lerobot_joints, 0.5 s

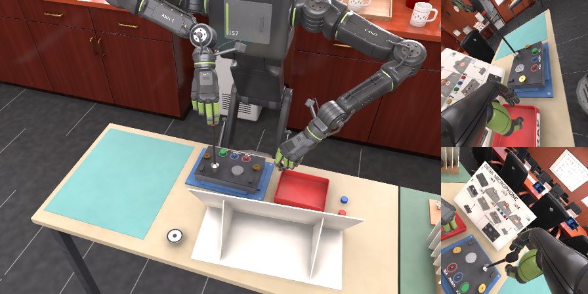R joints 115 23 -110 110 72 -59 75, 473 6 1082, 0 0 -100, 93 36 0, 30, tips 15 24 124, 24 69 125, 6 69 125, -10 41 65, -21 39 59. L joints 63 70 -87 112 86 -38 -20, 415 240 888, 0 0 -100, -55 83 0, 29, tips 15 -25 124, 24 -69 126, 7 -69 125, -10 -40 66, -21 -39 59. Torso joints 472. Base. Camera 1281 319 1789, -68 -24 -69, -32 95 -2
{"right_j1.pos": 115.2, "right_j2.pos": 22.8, "right_j3.pos": -109.6, "right_j4.pos": 110.1, "right_j5.pos": 72.2, "right_j6.pos": -59.0, "right_j7.pos": 75.2, "right_grip.pos": 31, "right_thumb_x.pos": 14.9, "right_thumb_y.pos": 24.3, "right_thumb_z.pos": 124.2, "right_index_x.pos": 23.8, "right_index_y.pos": 69.0, "right_index_z.pos": 125.1, "right_middle_x.pos": 6.3, "right_middle_y.pos": 69.1, "right_middle_z.pos": 125.0, "right_ring_x.pos": -9.8, "right_ring_y.pos": 40.7, "right_ring_z.pos": 65.4, "right_little_x.pos": -21.4, "right_little_y.pos": 39.2, "right_little_z.pos": 59.2, "left_j1.pos": 63.3, "left_j2.pos": 70.3, "left_j3.pos": -86.6, "left_j4.pos": 111.5, "left_j5.pos": 85.8, "left_j6.pos": -37.8, "left_j7.pos": -20.5, "left_grip.pos": 31, "left_thumb_x.pos": 15.1, "left_thumb_y.pos": -24.5, "left_thumb_z.pos": 124.2, "left_index_x.pos": 23.7, "left_index_y.pos": -68.9, "left_index_z.pos": 125.6, "left_middle_x.pos": 6.6, "left_middle_y.pos": -68.9, "left_middle_z.pos": 125.1, "left_ring_x.pos": -10.2, "left_ring_y.pos": -40.1, "left_ring_z.pos": 66.2, "left_little_x.pos": -21.0, "left_little_y.pos": -39.4, "left_little_z.pos": 59.5, "t1.pos": 472.1, "forward.pos": 0.0, "left.pos": 0.0, "turn_left.pos": 0.0}

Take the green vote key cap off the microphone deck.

{"right_j1.pos": 114.9, "right_j2.pos": 1.5, "right_j3.pos": -109.0, "right_j4.pos": 91.8, "right_j5.pos": 86.8, "right_j6.pos": -96.2, "right_j7.pos": 130.4, "right_grip.pos": 31, "right_thumb_x.pos": 14.7, "right_thumb_y.pos": 24.4, "right_thumb_z.pos": 124.2, "right_index_x.pos": 23.5, "right_index_y.pos": 69.5, "right_index_z.pos": 125.6, "right_middle_x.pos": 6.3, "right_middle_y.pos": 69.0, "right_middle_z.pos": 124.9, "right_ring_x.pos": -9.8, "right_ring_y.pos": 40.7, "right_ring_z.pos": 65.5, "right_little_x.pos": -21.1, "right_little_y.pos": 39.3, "right_little_z.pos": 58.5, "left_j1.pos": 64.0, "left_j2.pos": 51.0, "left_j3.pos": -87.6, "left_j4.pos": 115.7, "left_j5.pos": 66.2, "left_j6.pos": -44.1, "left_j7.pos": 1.8, "left_grip.pos": 31, "left_thumb_x.pos": 15.6, "left_thumb_y.pos": -24.0, "left_thumb_z.pos": 124.4, "left_index_x.pos": 23.6, "left_index_y.pos": -69.1, "left_index_z.pos": 124.8, "left_middle_x.pos": 6.6, "left_middle_y.pos": -68.9, "left_middle_z.pos": 125.1, "left_ring_x.pos": -10.3, "left_ring_y.pos": -40.2, "left_ring_z.pos": 65.5, "left_little_x.pos": -20.7, "left_little_y.pos": -39.4, "left_little_z.pos": 59.5, "t1.pos": 472.2, "forward.pos": 0.1, "left.pos": -0.2, "turn_left.pos": 0.0}
